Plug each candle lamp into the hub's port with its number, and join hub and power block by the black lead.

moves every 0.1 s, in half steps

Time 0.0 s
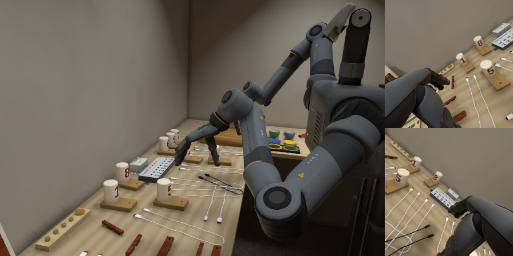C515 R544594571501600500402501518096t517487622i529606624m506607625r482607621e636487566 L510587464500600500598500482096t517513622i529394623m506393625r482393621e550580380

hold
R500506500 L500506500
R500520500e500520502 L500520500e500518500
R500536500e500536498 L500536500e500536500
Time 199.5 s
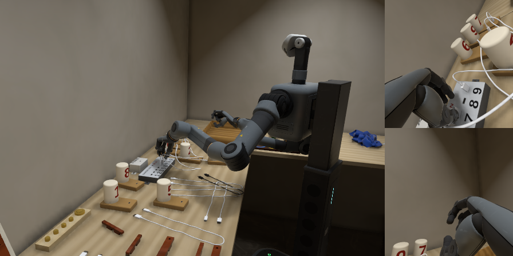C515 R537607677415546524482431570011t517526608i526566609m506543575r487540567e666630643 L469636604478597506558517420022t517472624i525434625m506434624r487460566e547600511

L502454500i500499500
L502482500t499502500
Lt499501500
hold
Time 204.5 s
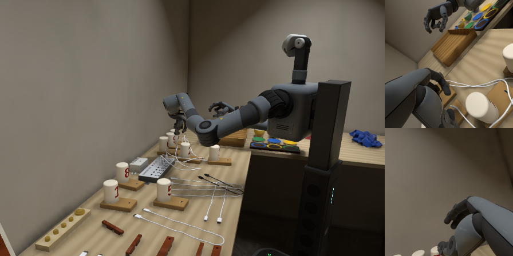C515 R537596693413542476453441565036t517520623i526573625m506572624r487540567e675615681 L489616641494600506455503411014t517475608i526433609m506456575r487460567e521586542

R502482528492478502500t500500501i500499500m500499500r500500499 L532496561493556495500t500504500i500502500m500501500r500500501
R502484528493480504500t500506499i500496499m500497499r500500499 L532496562493552497500t500498500m500500501r500500501
R502484528495482503500t499499501i500500501m500502501r500500501 L534498562493546497500t500499500i500501500m500500501r500500501
R502482526494484501500t500499500 L533498558493538497500t501491497i499508496m500500498r500500498
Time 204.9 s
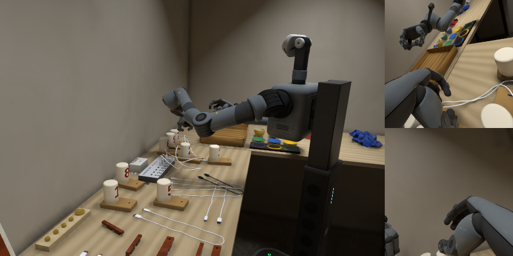C515 R538592699417538460445443560029t517524623i526570624m506570624r487540566e677605691 L496616654499600502424501435013t517475608i526435609m506456575r487460567e519582564

R501482524494488501500 L528498553496530499500t500499500i500500501m500500499r500500499
R500490516498494500500t500499500 L518498533498518500500t500496499i500502500r500500499
Lt499501501i500496502m500500501r500500501
Lt500501501
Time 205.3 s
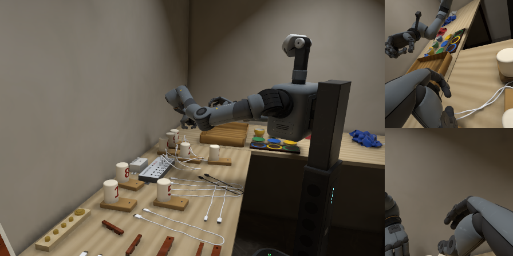C515 R538590702419537455442444559034t517522624i526572625m506572625r487540567e676600696 L500616662500600500415499447007t517471607i525437608m506456574r487460566e520579575

R501498496500500500500
hold
hold
L500502502
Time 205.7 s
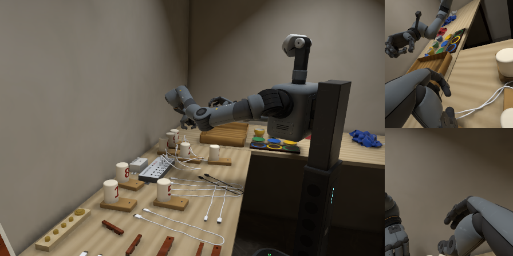C515 R538590702419537455441444559034t517521624i526572625m506572625r487540567e677600696 L500616661499600500416500446010t518473608i526435609m506456575r487460567e520580575

hold
hold
hold
hold
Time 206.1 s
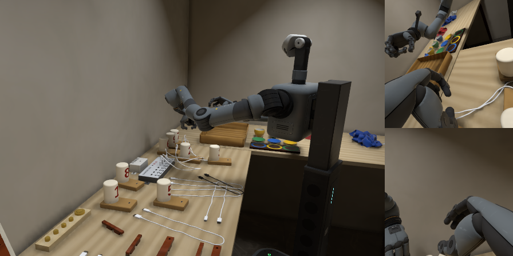C515 R538590702419537455441444559034t517521624i526572625m506572625r487540567e677600696 L500616661500600500416500446010t518473608i526435609m506456575r487460567e520580575

hold
B496500504
B486500516
B471499533
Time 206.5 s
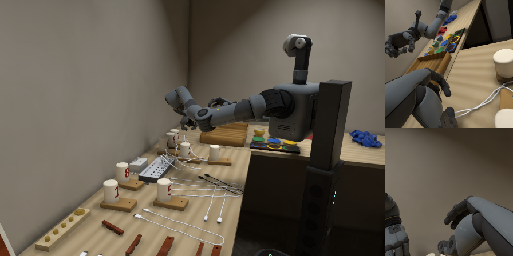C515 R537591698420537452440444557034t517521624i526572625m506572625r487540567e677600695 L500617656500600499417500444010t518473608i526435609m506456575r487460567e522580572

R504494491 L504494491 B458498550
B448497560
R507492486 L507492486 B442497564
B441496564
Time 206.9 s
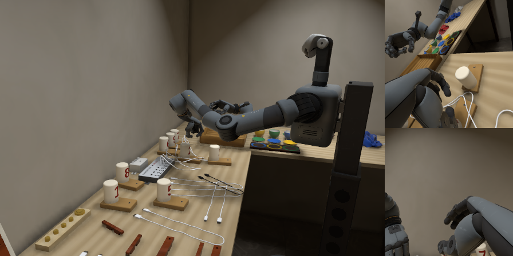C515 R538590663430537439431444545034t517521624i526572625m506572625r487540567e675600687 L509616615500600500428500430010t518473608i526435609m506456575r487460567e542580540

L501500504 B446497560
B454498549
B466499535
R497504507 L497502507 B480499521
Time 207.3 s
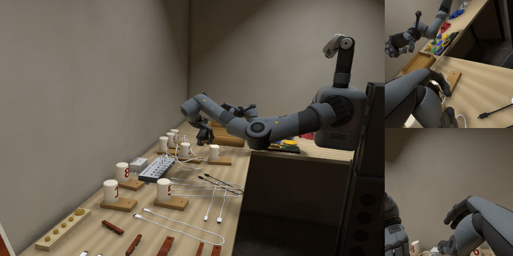C515 R543589638439537430425444535034t517521624i526572625m506572625r487540567e675600680 L521615586499600500439500421010t518473608i526435609m506456575r487460567e567580514

hold
R493506508 L494506510500500498500
L493506508
hold
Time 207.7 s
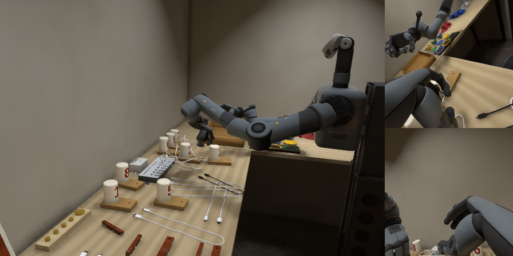C515 R542591639439537430425444535034t517521624i526572625m506572625r487540567e675600680 L520616588500600500439500421010t518473608i526435609m506456575r487460567e569580513

hold
hold
hold
hold
